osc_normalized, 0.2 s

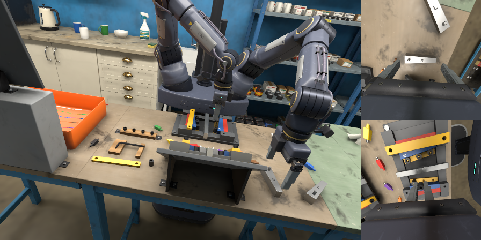R 355 59 82, 0 0 -100, -99 10 0, 15. L 601 244 70, 0 0 -100, 99 12 0, 110. Base. Camera 1085 -26 487, -85 -6 -52, -14 99 10

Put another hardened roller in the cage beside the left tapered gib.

[-0.030, 0.037, -0.065, -0.008, -0.002, -0.016, 1.00, 0.000, 0.002, -0.001, 0.000, 0.000, 0.000, -1.00, 0.000, 0.000, 0.000]
